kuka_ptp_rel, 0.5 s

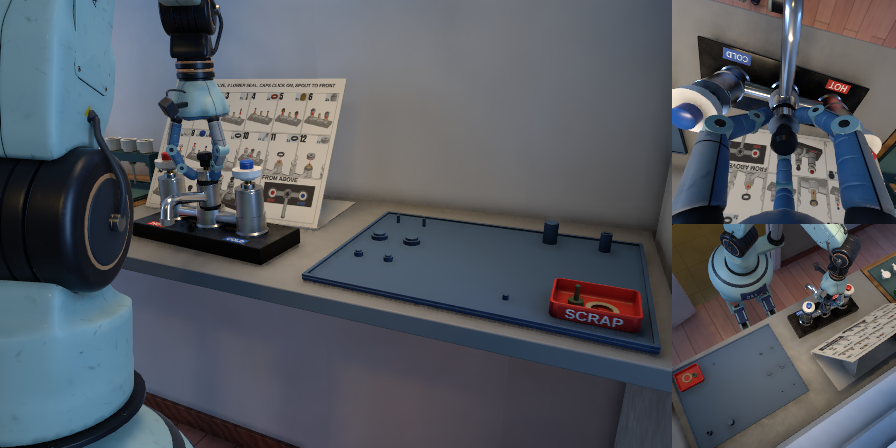R joints -28 5 109 -6 56 -43, 359 191 127, 0 0 -100, 27 96 0, 29, tips 0 -23 146, 20 11 146, -19 11 146. Torso joints 193. Base. Camera -257 -404 308, 83 46 -32, 48 -88 -2

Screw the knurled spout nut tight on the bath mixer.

PTP_REL {A1 0.01, A2 0.04, A3 -0.19, A4 0.02, A5 0.19, A6 55.92}
GRIP(14.4)
